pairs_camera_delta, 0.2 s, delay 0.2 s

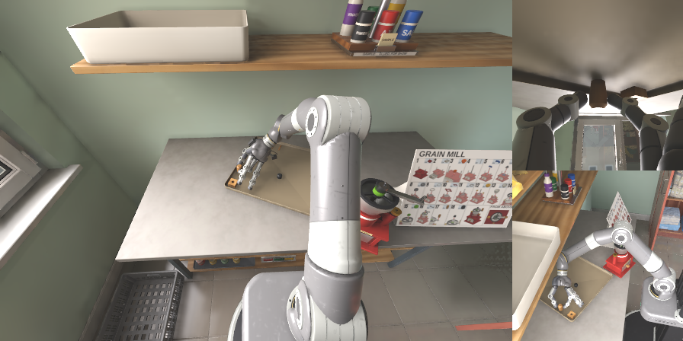R -71 -19 879, -69 58 44, 14 70 -70, 30, tips 0 -28 176, 30 124 157, 0 25 178, -30 124 157. Base. Camera 1503, 0 -68 -73

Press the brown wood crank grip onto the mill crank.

position x=+0 y=+0 z=+0 grip=-7 thumb thumb_x=+0 thumb_y=+1 thumb_z=+0 index index_x=+0 index_y=+0 index_z=+0 middle middle_x=+0 middle_y=-3 middle_z=+0 ring ring_x=+0 ring_y=+0 ring_z=+0
